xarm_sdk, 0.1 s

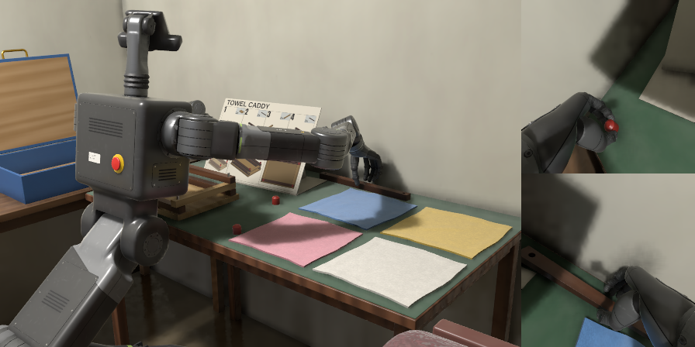R 709 -303 792, 4 0 -100, 99 -13 4, 35, tips 15 22 124, 21 72 125, 4 72 125, -12 72 121, -28 75 110. L 711 336 779, 0 0 -100, -91 42 0, 14, tips 15 -32 124, 23 -62 126, 5 -60 124, -10 -43 56, -22 -42 51. Base. Camera -843 -1183 1349, 73 62 -29, 64 -77 -3
right.set_servo_cartesian([709.0, -303.2, 792.0, 177.7, -0.5, 82.7])
right.set_gripper_position(309)
right.move_thumb(14.9, 21.7, 124.4)
right.move_index(20.9, 71.7, 125.3)
right.move_middle(4.1, 71.5, 125.3)
right.move_ring(-12.2, 72.2, 121.3)
right.move_little(-27.8, 74.8, 109.5)
left.set_servo_cartesian([710.7, 336.2, 778.6, -179.8, 0.0, -115.1])
left.set_gripper_position(123)
left.move_thumb(15.2, -32.0, 124.3)
left.move_index(23.4, -62.0, 125.7)
left.move_middle(4.9, -59.9, 124.5)
left.move_ring(-10.4, -42.7, 56.0)
left.move_little(-21.9, -41.7, 51.0)
base.move(0.0, 0.0, 0.0)

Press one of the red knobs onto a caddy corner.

right.set_servo_cartesian([709.0, -303.6, 786.7, 177.7, -0.5, 82.7])
right.set_gripper_position(306)
right.move_thumb(15.0, 22.5, 124.6)
right.move_index(20.8, 71.1, 125.3)
right.move_middle(4.1, 71.4, 125.5)
right.move_ring(-12.2, 72.9, 121.3)
right.move_little(-27.8, 74.7, 109.5)
left.set_servo_cartesian([710.7, 336.0, 778.6, -179.8, 0.0, -115.1])
left.set_gripper_position(0)
left.move_thumb(19.1, -60.8, 112.6)
left.move_index(21.0, -43.1, 118.0)
left.move_middle(5.2, -48.6, 119.4)
left.move_ring(-10.2, -42.4, 56.1)
left.move_little(-21.3, -41.0, 51.2)
base.move(0.1, 0.0, 0.0)
